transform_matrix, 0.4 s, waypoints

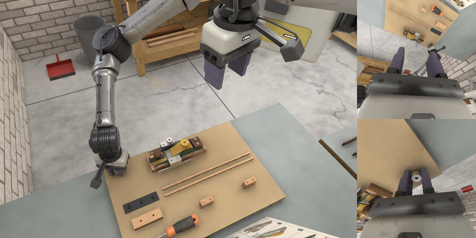R 549 -282 39, 0 0 -100, 43 -90 0, 23. L 439 -1 502, 0 0 -100, 93 -36 0, 52. Base. Camera 807 115 808, -56 -33 -76, -52 86 0
right matrix: 0.904 0.428 -0.001 0.549 0.428 -0.904 -0.004 -0.282 -0.002 0.003 -1.000 0.039; gripper: 0.023
left matrix: 0.360 0.933 0.002 0.439 0.933 -0.360 0.003 -0.001 0.004 0.000 -1.000 0.502; gripper: 0.052
base: 0.000 0.000 0.000

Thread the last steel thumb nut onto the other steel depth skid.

right gripper: 0.015
